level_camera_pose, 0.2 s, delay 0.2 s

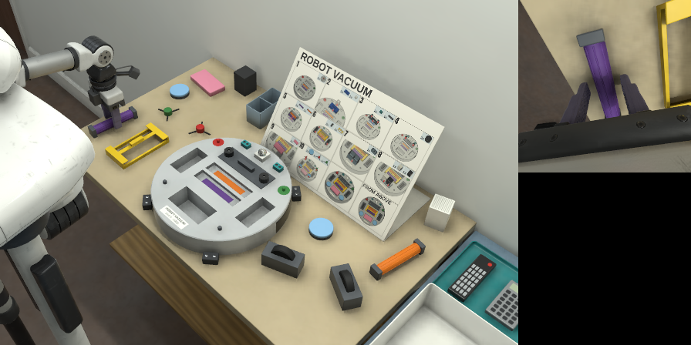R -411 1081 1258, 0 100 1, 62 1 -78, 45. Base. Camera 1906, 0 72 70, 100 0 0
R397770565500600501562501422045 B500500500

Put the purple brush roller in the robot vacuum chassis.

R397771565500600501562501422014
